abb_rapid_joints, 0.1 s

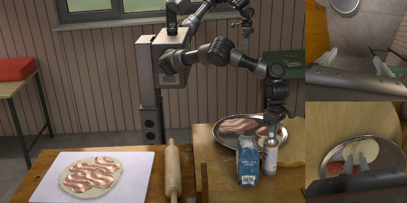R joints -58 141 17 64 -55 41 -32, 560 -593 163, -4 -5 -100, -59 -81 7, 19. L joints 139 36 -125 110 -75 35 157, 478 296 308, 0 0 -100, 0 100 0, 110. Torso joints 767. Base. Camera 378 -1934 978, -22 88 -43, 98 20 -9
T_ROB_R: MoveAbsJ [-58.1,140.7,16.7,64.3,-55.0,40.9,-32.4], vmax, fine, tool0;
T_ROB_R: g_MoveTo 19.3;
T_ROB_L: MoveAbsJ [138.9,36.0,-124.6,110.3,-74.5,34.7,157.1], vmax, fine, tool0;
T_ROB_L: g_MoveTo 110.0;
Set_torso [767.5];
Set_base [0.0,0.0,0.0];

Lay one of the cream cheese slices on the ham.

T_ROB_R: MoveAbsJ [-58.6,140.4,17.0,64.6,-54.5,40.3,-32.0], vmax, fine, tool0;
Set_base [0.1,0.0,0.0];
